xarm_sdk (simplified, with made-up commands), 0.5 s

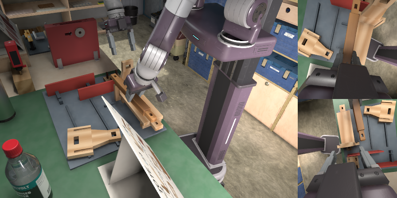R 423 -12 228, -10 42 -90, 97 24 0, 74. L 437 196 152, 16 -41 -90, -96 -28 -4, 27. Camera 594 810 656, -26 -73 -63, -95 30 4
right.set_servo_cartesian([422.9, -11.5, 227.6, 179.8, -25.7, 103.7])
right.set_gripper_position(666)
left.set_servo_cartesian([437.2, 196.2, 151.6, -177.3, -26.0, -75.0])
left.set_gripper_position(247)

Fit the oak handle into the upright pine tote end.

right.set_servo_cartesian([422.9, -11.7, 227.6, 179.7, -25.7, 103.7])
left.set_servo_cartesian([373.9, 193.3, 176.0, -179.7, -25.2, -76.4])
left.set_gripper_position(0)
